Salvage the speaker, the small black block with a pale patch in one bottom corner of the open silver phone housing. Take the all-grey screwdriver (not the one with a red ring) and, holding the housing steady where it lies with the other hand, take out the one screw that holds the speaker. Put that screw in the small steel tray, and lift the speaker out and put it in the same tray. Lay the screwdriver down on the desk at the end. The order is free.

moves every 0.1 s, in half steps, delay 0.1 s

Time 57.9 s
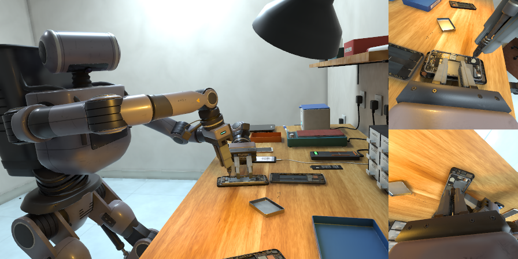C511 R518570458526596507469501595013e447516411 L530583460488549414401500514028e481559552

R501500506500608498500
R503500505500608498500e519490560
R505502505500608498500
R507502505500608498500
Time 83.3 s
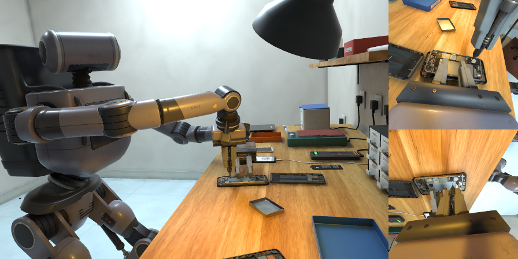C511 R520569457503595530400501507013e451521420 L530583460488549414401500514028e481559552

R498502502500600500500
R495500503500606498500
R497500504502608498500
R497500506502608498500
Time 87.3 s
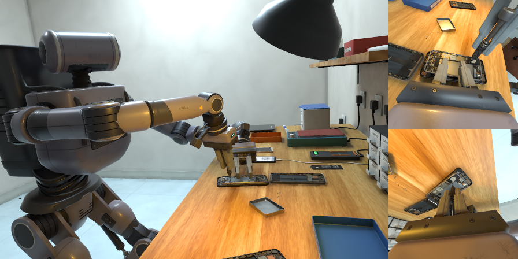C511 R519571458519595527417501556013e445521407 L530583460488549414401500514028e481559552

R505504497500416502500
R504504499498422502500
R504504499498428500500
R502500498498446500500
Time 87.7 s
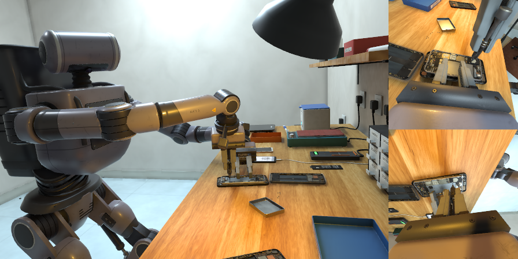C511 R520571458500595532400500501013e450523418 L530583460488549414401500514028e481559552

R502492500
R502486500498508500500e497484491
R500488500498542498500e487484441
R498496498500564498500e478486422
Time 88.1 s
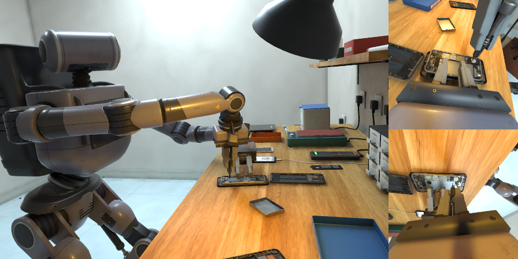C511 R520569457498595531400500491013e452521426 L530583461488549414401500514028e481559552

R496500499502580498500
R496498501502594498500
R495500503500602498500
R497500504500606498500
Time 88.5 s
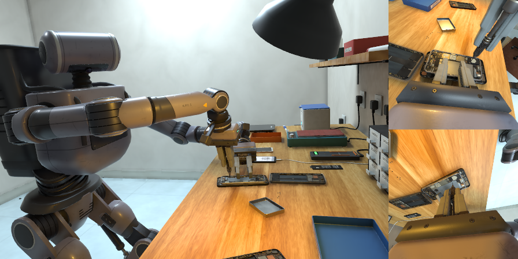C511 R519569458517595527413502549013e447519410 L530583460488549414401500514028e481560553

R499500504502606500500e493464495
R499500504502606498500
R499500506500606498500
R499502506500606498500
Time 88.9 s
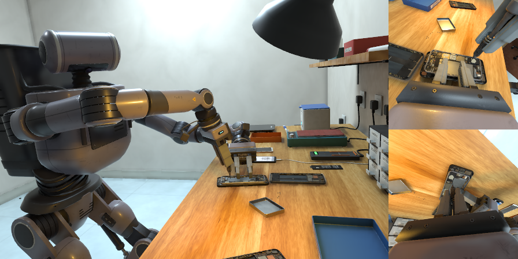C511 R519569458532594508470502595013e445512408 L530583460488549414401500515028e481559552

R501500504502606498500
R503500505500606498500e521484568
R503500505500608498500
R503500505500606498500
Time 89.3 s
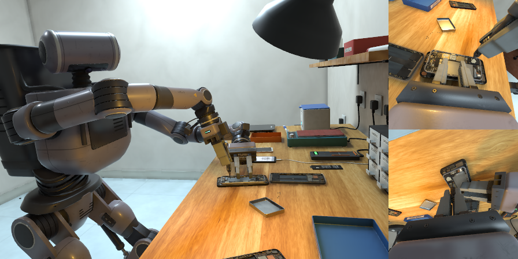C511 R519569459530594484544502590013e449509418 L530583460488549414401500514028e481559552

R504502503500606498500
R506502503500606498500
R504502503500578498500
R502502500500538498500
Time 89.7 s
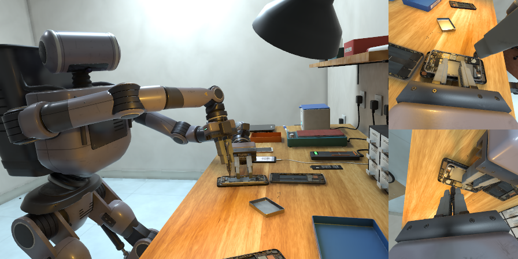C511 R520569460511594468594501535013e453512437 L530583461488549414401500514028e481559552

hold
hold
hold
R502506498498500500500
R502510498496500499500
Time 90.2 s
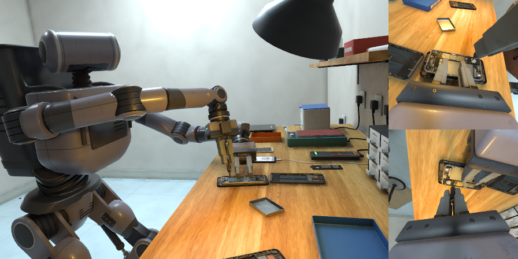C511 R520569460509594467596500527013e453514441 L530583461488549414401500514028e481559552

R500514500e501498506
R500512500
R502508500
R500506500500494500500
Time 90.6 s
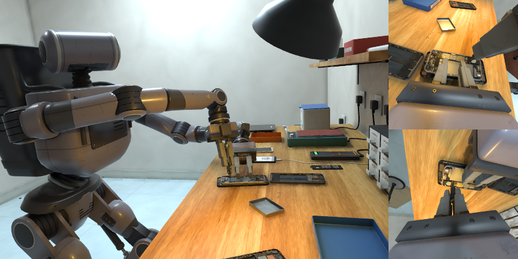C511 R520571460510593465596500527013e453514442 L530583461488549414401500514028e481559552

R500506500500466500500
R500506498502434502500 L500516500
R498506498502418502500
R498506498502416502500 L500514500
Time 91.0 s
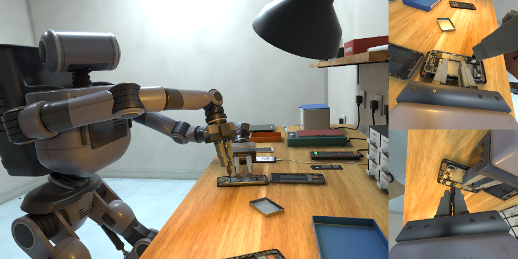C511 R519571460517593468588500548013e452512435 L530583460488549414401500514028e481559552

R498506498499414504500e483488430
R499504496499416504500 L500514502
R499504496499414504500
R499504494500414502500e481508440
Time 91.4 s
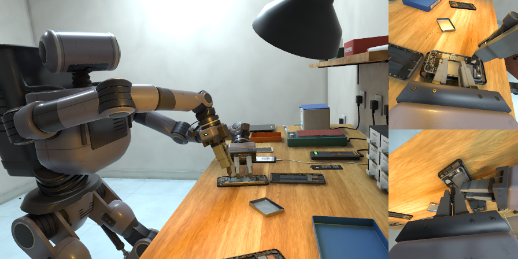C511 R519571460532593483545501589013e449509421 L530583460488549414401500515028e481559552

R499504494500416502500
R501504496499416504500
R501504496499416504500
R503504496499416504500e490520476
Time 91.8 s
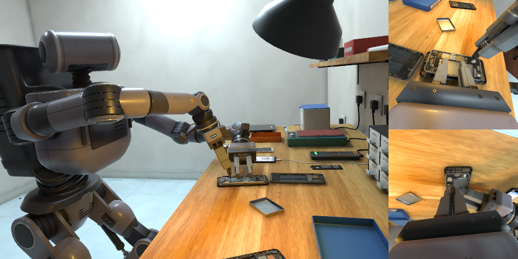C511 R519571459535593504485502599013e446512409 L530583460488549414401500514028e481559552

R503504494499416504500
R505504495499416504500
R503506496500416502500
R505506497500416502500
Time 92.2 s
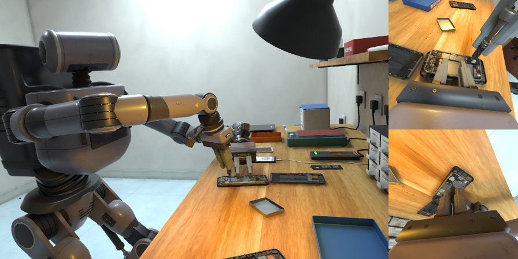C511 R519571458525594523432501573013e445517406 L530583460488549414401500514028e481559552

R505506497500414502500
R505506497500416502500
R504504501498422502500
R504506501498428502500
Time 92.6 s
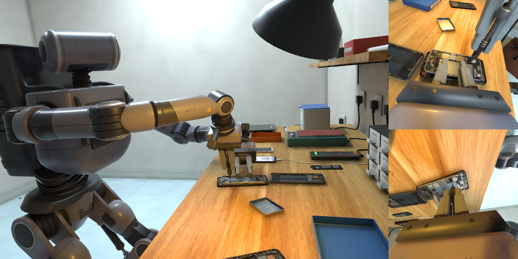C511 R520571458507594534402500521013e448522414 L530583460488549414401500514028e481559552

R502500500498446500500
R500492500500474500500
R500488498500508500500
R500490498500540500500e485486443
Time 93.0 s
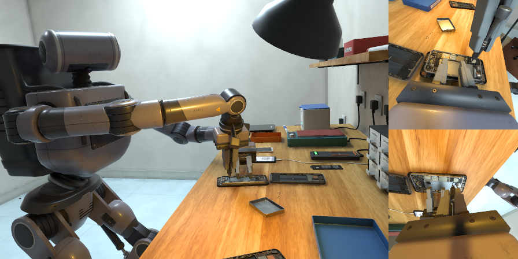C511 R520570458495594533401500483013e452522427 L530583460488549414401500514028e481559552

R498496498500560498500e479490420
R496498499500574498500
R498498502500590498500
R497500504500600500500e475478451
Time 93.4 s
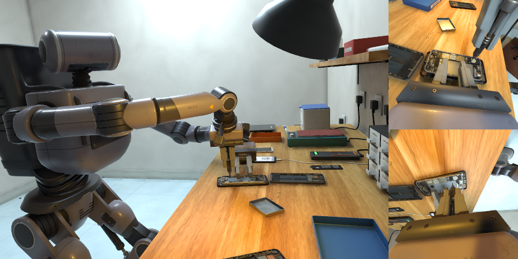C511 R520569457508594532402501521013e448520413 L530583461488549414401500514028e481559552

R495500503502602498500
R497500504502602498500e490460488
R497502504502604498500
R501500506500604500500
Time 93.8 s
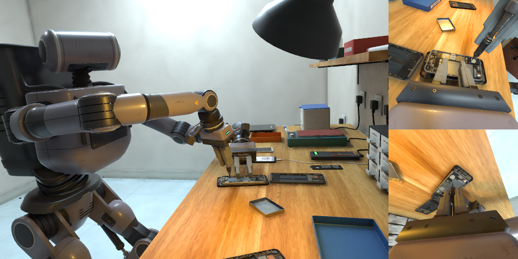C511 R519569458529594519441502580013e444514406 L530583460488549414401500515028e481559552

R501500504500606500500
R501500504500606498500e521474558
R501500504500608498500
R503500505500606498500
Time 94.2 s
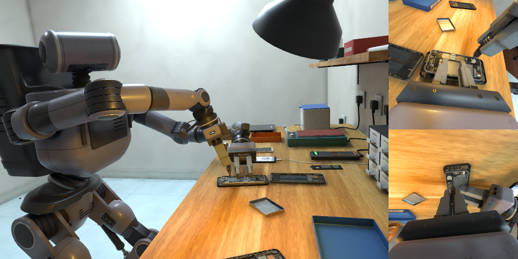C511 R519569459535594495511501599013e447508414 L530583460488549414401500515028e481559552

R504502503500606498500
R504502503500606498500e522512591
R504500503500604498500
R503500505498588498500
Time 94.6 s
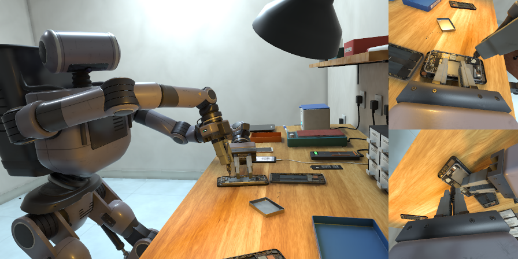C511 R519569460522593472577501564013e451509431 L530583460488549414401500514028e481559552

R502502502498552498500
hold
hold
hold
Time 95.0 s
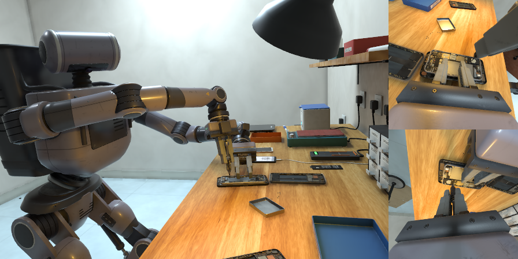C511 R520569460510593465596500527013e453513443 L530583460488549414401500514028e481559552

R503504494510500502500
R506506491515502505500
R504508490512502504500
R500508498
